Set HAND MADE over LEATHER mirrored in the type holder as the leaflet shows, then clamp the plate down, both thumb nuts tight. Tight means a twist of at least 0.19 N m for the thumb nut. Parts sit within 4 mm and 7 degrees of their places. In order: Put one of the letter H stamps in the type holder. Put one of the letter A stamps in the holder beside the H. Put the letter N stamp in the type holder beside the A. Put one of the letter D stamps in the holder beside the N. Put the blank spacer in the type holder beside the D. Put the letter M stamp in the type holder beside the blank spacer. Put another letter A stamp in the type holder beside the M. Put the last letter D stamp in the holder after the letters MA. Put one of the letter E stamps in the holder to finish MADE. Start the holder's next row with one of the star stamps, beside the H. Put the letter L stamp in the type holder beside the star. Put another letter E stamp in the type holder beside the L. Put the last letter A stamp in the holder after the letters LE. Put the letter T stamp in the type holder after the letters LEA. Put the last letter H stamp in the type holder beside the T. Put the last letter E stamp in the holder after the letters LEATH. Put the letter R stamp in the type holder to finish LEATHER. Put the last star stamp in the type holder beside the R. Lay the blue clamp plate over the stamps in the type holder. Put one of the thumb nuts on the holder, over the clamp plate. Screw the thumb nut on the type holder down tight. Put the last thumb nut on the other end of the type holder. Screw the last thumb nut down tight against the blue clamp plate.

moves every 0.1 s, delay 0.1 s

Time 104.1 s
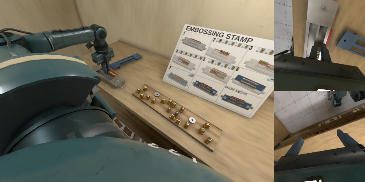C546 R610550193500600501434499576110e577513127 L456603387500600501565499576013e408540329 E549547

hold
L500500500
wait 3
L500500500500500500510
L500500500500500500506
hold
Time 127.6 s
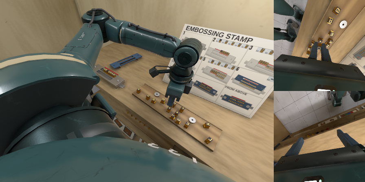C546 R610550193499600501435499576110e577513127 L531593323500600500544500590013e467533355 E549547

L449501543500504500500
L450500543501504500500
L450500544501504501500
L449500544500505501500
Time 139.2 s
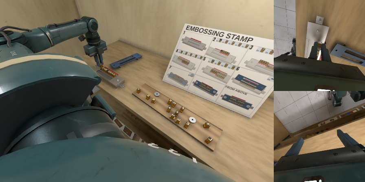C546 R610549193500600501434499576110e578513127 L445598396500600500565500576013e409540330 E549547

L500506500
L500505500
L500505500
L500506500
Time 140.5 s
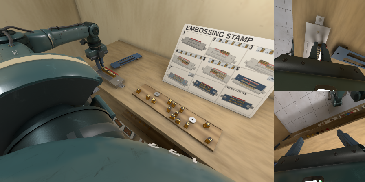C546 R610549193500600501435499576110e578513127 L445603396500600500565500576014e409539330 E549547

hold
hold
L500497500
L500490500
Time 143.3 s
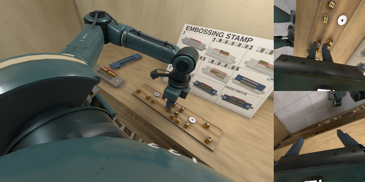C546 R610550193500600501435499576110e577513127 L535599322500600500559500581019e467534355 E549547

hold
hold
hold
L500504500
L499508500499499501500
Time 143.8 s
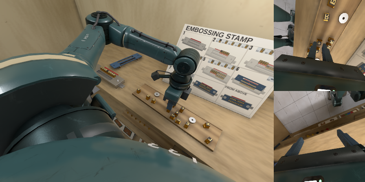C546 R610550193500600501435499576110e577513127 L536600321500600500559500581019e469534355 E549547

L499510500
L500509500500500500500
L500508500
L500506500
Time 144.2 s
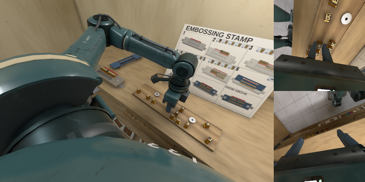C546 R610550193500600501435499576110e577513127 L535604321500600499558501581019e469536355 E549547

hold
hold
L500500500500500500481
hold
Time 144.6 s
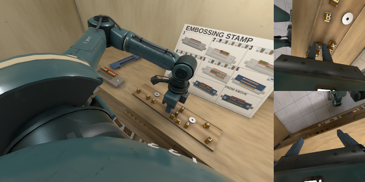C546 R610550193500600501435499576110e577513127 L535605321500600499558501581019e469537355 E549547

hold
hold
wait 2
L500495500
L500489500
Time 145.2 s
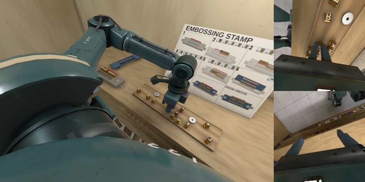C546 R610550193500600501434499576110e577513127 L535605321500600499558501581013e469537355 E549547

L500482500
L500477501
L496478503
L491481506
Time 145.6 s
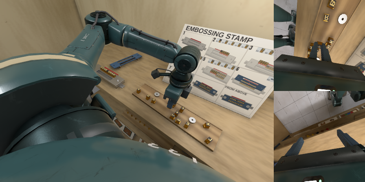C546 R610550193500600501435499576110e577513127 L535597322500600500558500581013e468534355 E549547

L483489512500501500500
L475496518
L464499525500501500500e453501494
L456500531e442503489
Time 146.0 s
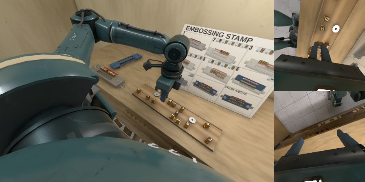C546 R610550193500600501435499576110e577513127 L526593328500600499559500581013e458533355 E549547

L450500534500502500500e438507482
L446500537e438508475
L445500538500502501500
L446500538
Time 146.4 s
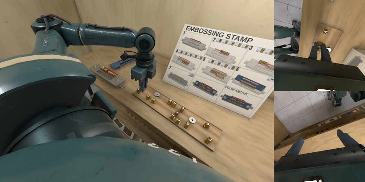C546 R610550193500600501434499576110e577513127 L504593343501600499561500579013e431536347 E549547

L446500538501502501500
L446500538
L448501536500501500500
L452502534500501500500
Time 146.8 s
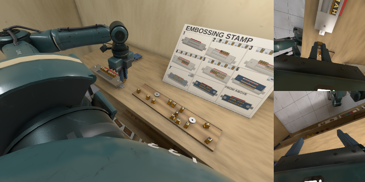C546 R610550193500600501435499576110e577513127 L481593359500600499563500578013e412540333 E549547

L461505528501502501500
L470508522e491503489
L480509515e496505494
L488507509
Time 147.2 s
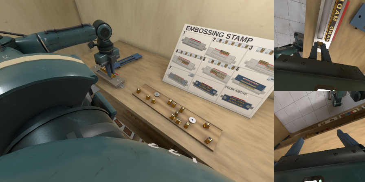C546 R610550193500600501434499576110e577513127 L465595370500600500564500576013e405541325 E549547

L494503504
L498501501
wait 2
L501501500
L501504500
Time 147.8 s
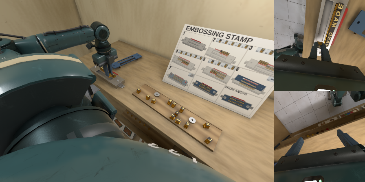C546 R610550193500600501434499576110e577513127 L463597372500600500564500576013e404542324 E549547

L500505500
L500505500
L500505500
L500506500
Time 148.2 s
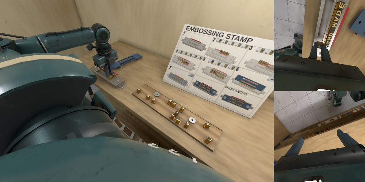C546 R610550193500600501434499576110e577513127 L463599372500600500564500576013e404542324 E549547

L500506500
L500506500
L500505500
L501505499
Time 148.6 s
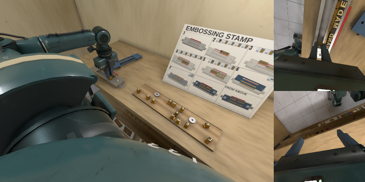C546 R610550193500600501435499576110e577513127 L463601372500600500564500576013e405542325 E549547

L502504499
L502502498
L501501499
L501502499
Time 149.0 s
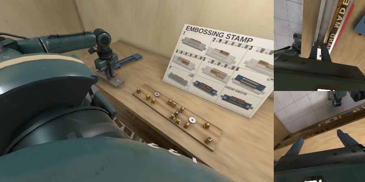C546 R610550193500600501434499576110e577513127 L463603372500600500564500577013e405542325 E549547

hold
hold
L500500500500500500500
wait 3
L500500500500500500510
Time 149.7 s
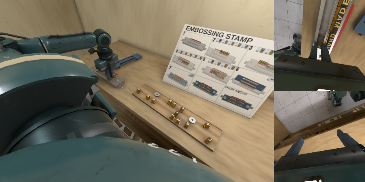C546 R610550193500600501434499576110e577513127 L463603372499600500564500576013e405542325 E549547

L500500500500500500506
hold
hold
L500498500
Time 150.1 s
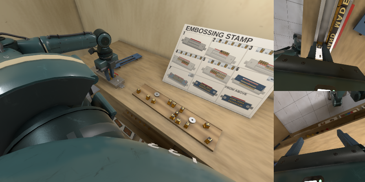C546 R610550193500600501435499576110e577513127 L463603372499600500564500576019e405542325 E549547

L500492500
L501486499500500499500
L505485496
L510487493499501500500
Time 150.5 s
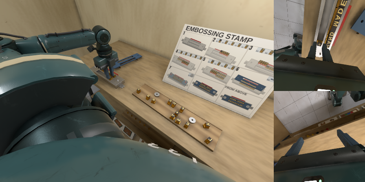C546 R610550193500600501434499576110e577513127 L464599371500600500564500577019e404542324 E549547

L517492487499502500500
L525496481500502500500
L534499474500503500500
L542500469500504500500
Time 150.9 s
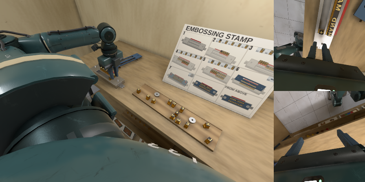C546 R610550193500600501434499576110e577513127 L472596365500600500566500575019e406541327 E549547

L548500464500504500500
L551500460500504500500
L552500459499504500500
L552500459499505499500
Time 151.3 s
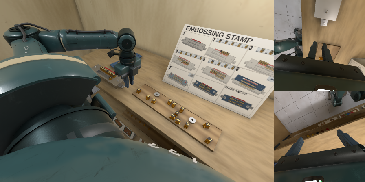C546 R610550193500600501434499576110e577513127 L493596348500600500571500570019e417539337 E549547

Re500500500 L553500459500505499500e555490531
L552500458500504500500e564487528
L551499459500504500500
L551500458499505500500
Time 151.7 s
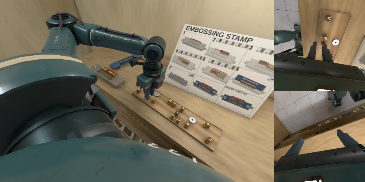C546 R610550193500600501434499576110e577513127 L516596330499600500576500565019e441535351 E549547

L551500458499505499500
L552500457499504499500
L551500457500504499500e574496492
L550500457500505499500e571496485
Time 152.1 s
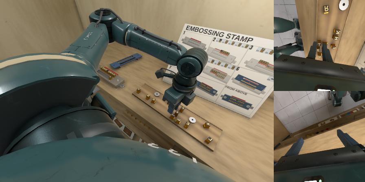C546 R610549193500600500435499576110e577513127 L538596312499600500580501560019e473533355 E549547

L547501461500504499500e562499481
L542502465499503499500e552502479
L534505471499503499500
L527507478500503499500
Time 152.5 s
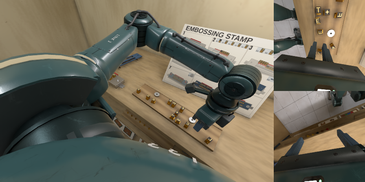C546 R610550193500600501434499576110e577513127 L557597295500600500583501555019e500532347 E549547

L518508486
L510506492
L504503497
L502501500
